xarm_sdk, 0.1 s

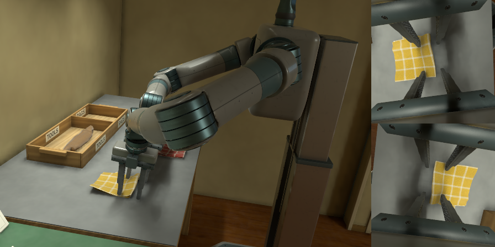R 472 200 17, 10 13 -99, 99 3 11, 50. L 468 303 17, 10 -11 -99, -99 -3 -10, 50. Base. Camera 224 1231 604, 9 -94 -34, -99 -13 10
right.set_servo_cartesian([472.0, 199.7, 17.1, 173.7, -7.0, 92.4])
right.set_gripper_position(329)
left.set_servo_cartesian([468.0, 303.0, 16.8, -174.2, -6.8, -88.8])
left.set_gripper_position(334)
base.move(0.0, 0.0, 0.0)

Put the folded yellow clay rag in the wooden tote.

right.set_servo_cartesian([474.2, 199.3, 14.1, 173.1, -7.0, 92.5])
right.set_gripper_position(249)
left.set_servo_cartesian([470.2, 302.6, 14.8, -173.5, -6.7, -88.8])
left.set_gripper_position(254)
base.move(0.0, 0.1, 0.0)
